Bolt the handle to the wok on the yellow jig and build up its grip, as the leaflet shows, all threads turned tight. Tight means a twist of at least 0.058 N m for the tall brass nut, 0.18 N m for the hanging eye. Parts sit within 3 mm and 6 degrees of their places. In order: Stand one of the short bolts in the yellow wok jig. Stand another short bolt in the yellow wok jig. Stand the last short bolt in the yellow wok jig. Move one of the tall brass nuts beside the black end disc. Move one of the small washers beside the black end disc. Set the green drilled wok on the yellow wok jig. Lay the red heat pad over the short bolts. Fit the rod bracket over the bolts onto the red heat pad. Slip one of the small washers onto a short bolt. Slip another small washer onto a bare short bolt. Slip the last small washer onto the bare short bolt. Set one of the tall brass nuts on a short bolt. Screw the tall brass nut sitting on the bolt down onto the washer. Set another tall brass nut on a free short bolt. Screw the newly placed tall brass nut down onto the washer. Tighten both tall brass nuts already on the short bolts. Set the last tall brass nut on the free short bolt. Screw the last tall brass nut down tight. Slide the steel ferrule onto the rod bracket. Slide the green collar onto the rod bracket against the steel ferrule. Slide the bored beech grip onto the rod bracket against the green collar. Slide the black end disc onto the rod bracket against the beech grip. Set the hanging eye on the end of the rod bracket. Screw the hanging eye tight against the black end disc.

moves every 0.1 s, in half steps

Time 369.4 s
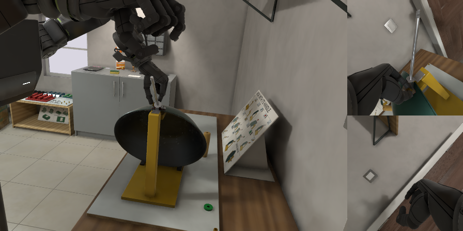C519 R497510343563577491576436489010t514523590i514556592m505536562r491534555l482533550e401533311 L488558440500600500404500527003t513472604i513452605m505462553r491465547l482465543e443489515

L497498502500456500500t500501500
L497498502500422500500
L497498502500396500500e518470404
L497500499500386500500e505448377
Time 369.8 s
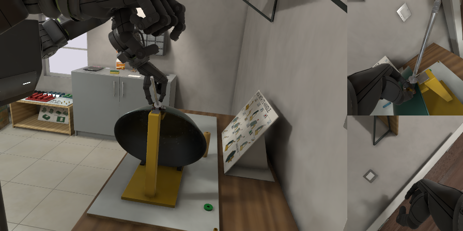C519 R497510343563577491576436489010t514523590i514556592m505536562r491534555l482533550e401533311 L488558440499600500400499491004t513473604i514450605m505462552r491465547l482465543e445486507

L497498499502382499500e487436355
L497496499502386499500e486452363
L497496502502418499500
Lt500499500
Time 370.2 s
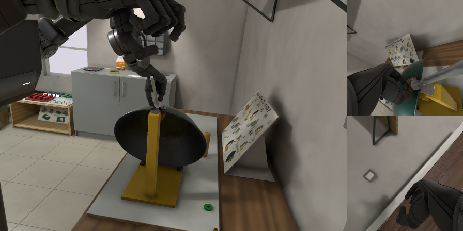C519 R497510342563577491576436488010t514523590i514556592m505536562r491534555l482533550e401533311 L488558440500600500425500434005t513473604i514450605m505462552r491465547l482465543e444478486

L499498506502484499500
hold
L497498502i500499500m500500501r500500501l500500501
hold
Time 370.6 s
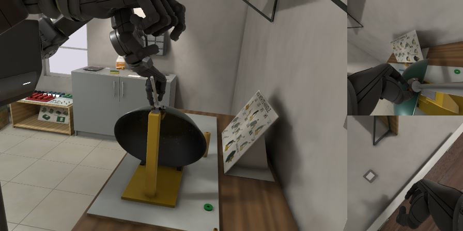C519 R497510343563577491576436489010t514523590i514556592m505536562r491534555l482533550e401533311 L488558440500600500430500428004t513473604i514450605m505462553r491465547l482465543e444478484

hold
Lm500502503r500501502l500500501
Lm500501503
Lt500495500i500505500m500501509r500501507l501502506
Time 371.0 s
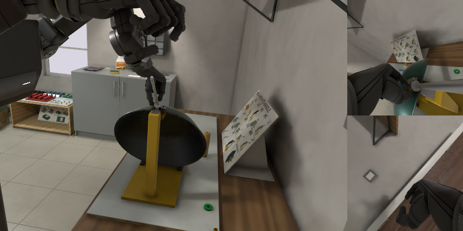C519 R497510342563577491576436489010t514523590i514556592m505536562r491534555l482533550e401533311 L488558440500600501430500429004t513472604i514449605m505463555r491465549l481465544e444478484

L498500504m500500507
Lt500495500i500505500
Lt500497498i500504498
Lt501492497i502509497m500500498r500500499l500500499
